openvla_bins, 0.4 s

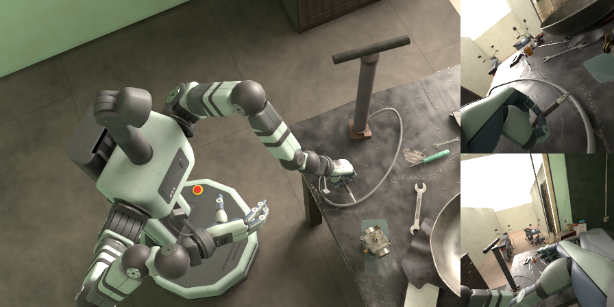R 24 104 1207, 27 -66 71, 96 14 -24, 81, tips 13 -10 103, 18 89 104, 3 90 105, -11 90 102. L 352 92 1727, 23 57 79, -89 45 -6, 1, tips 15 -28 91, 16 -45 93, 5 -37 53, -8 -36 47. Camera 2584, -15 -38 -91

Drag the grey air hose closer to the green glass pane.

128 128 128 128 128 128 255 128 128 128 128 128 128 128 128 128 128 128 128 110 148 124 122 107 79 0 128 128 128 128 128 128 128 128 128 128 128 128
